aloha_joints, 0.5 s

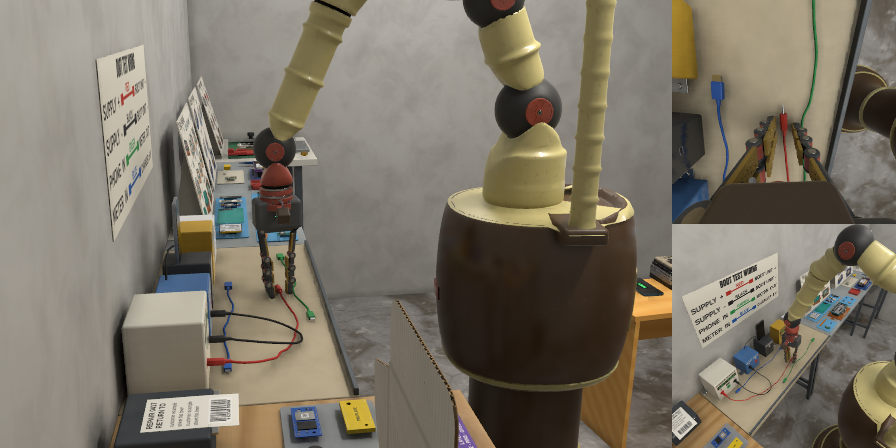R joints -7 21 36 99 0 24 80, 526 59 20, -1 0 -100, -96 -28 1, 25. Torso joints 253. Base. Camera 401 1433 538, 1 -96 -27, -100 -1 -1
[-0.116, 0.362, 0.632, 1.725, 0.001, 0.424, 1.403, 0.19, 0.253, 0.000, 0.000, 0.000]

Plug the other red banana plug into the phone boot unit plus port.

[-0.116, 0.364, 0.633, 1.724, 0.001, 0.423, 1.404, 0.00, 0.253, 0.000, 0.000, 0.000]
